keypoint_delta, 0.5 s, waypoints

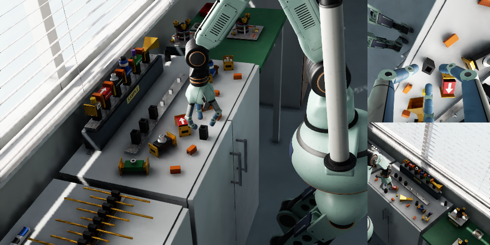R -19 934 1307, 0 100 0, -95 0 32, 48, tips 0 -32 147, 28 16 146, -28 16 147. Base. Camera 1002, -5 58 81, 100 9 0

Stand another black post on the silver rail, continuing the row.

R499515499491499503511500497t500505500i496498500m505497500 B500500500
